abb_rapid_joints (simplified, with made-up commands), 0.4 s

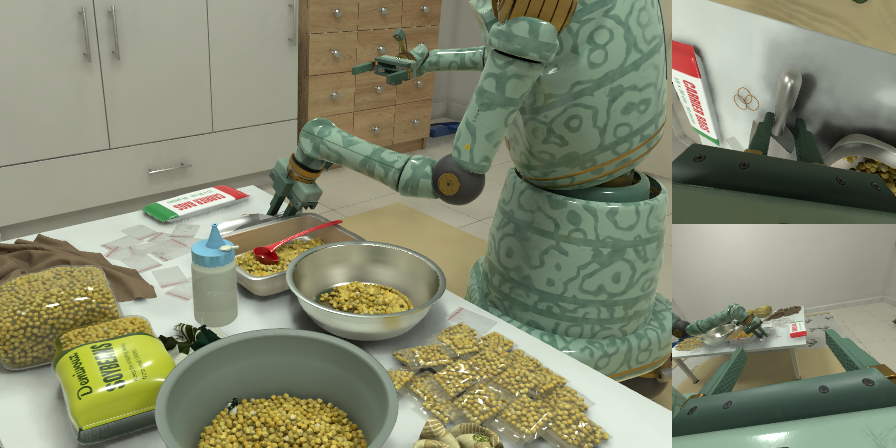R joints -8 45 35 95 -63 87 -123, 470 -428 243, 59 80 -7, 81 -59 2, 110. L joints 41 0 -26 89 154 87 -131, 632 77 23, 43 -12 -90, -66 64 -40, 29. Torso joints 20. Camera 393 1298 559, 9 -91 -40, -99 -11 3
T_ROB_R: MoveAbsJ [-7.7,45.1,34.8,94.8,-62.8,87.3,-123.4], v10, fine, tool0;
T_ROB_R: g_MoveTo 110.0;
T_ROB_L: MoveAbsJ [40.8,-0.4,-25.6,89.4,154.5,87.4,-130.9], v10, fine, tool0;
T_ROB_L: g_MoveTo 29.0;
Set_torso [19.8];

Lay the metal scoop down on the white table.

T_ROB_L: MoveAbsJ [40.0,0.5,-27.0,94.3,152.5,92.2,-131.3], v50, fine, tool0;
